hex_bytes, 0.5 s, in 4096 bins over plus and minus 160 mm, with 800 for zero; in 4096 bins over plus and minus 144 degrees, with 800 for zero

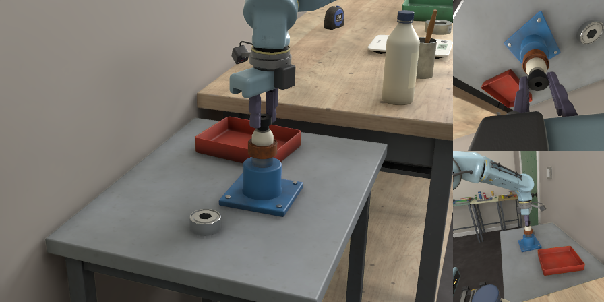R 68 402 1058, -1 100 1, -71 0 -70, 28. Camera 555, 0 41 91, 100 1 0

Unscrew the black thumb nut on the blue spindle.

7EB7F37E57F97FE7B1AF3
